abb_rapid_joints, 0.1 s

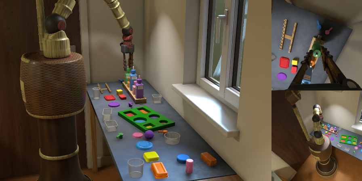R joints -29 38 35 71 0 35 102, 593 316 932, 0 0 -100, 96 29 0, 31. Torso joints 394. Camera -248 -2188 1633, 32 89 -32, 94 -34 0
MoveAbsJ [-29.2,37.8,35.3,71.4,0.4,34.9,102.1], vmax, fine, tool0;
g_MoveTo 31.2;
Set_torso [394.0];

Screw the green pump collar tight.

MoveAbsJ [-29.1,37.6,35.4,71.7,0.2,34.7,131.4], vmax, fine, tool0;
g_MoveTo 25.3;
